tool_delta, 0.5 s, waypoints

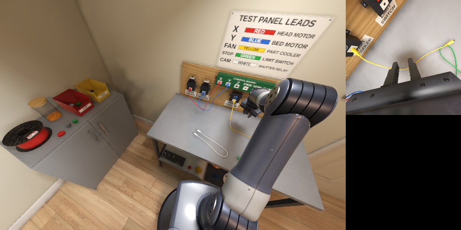R 493 572 508, 30 92 25, 53 5 -85, 26. Base. Camera 1537, 0 75 66, 100 0 0

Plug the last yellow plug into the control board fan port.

R480606488469500561500 B500500500
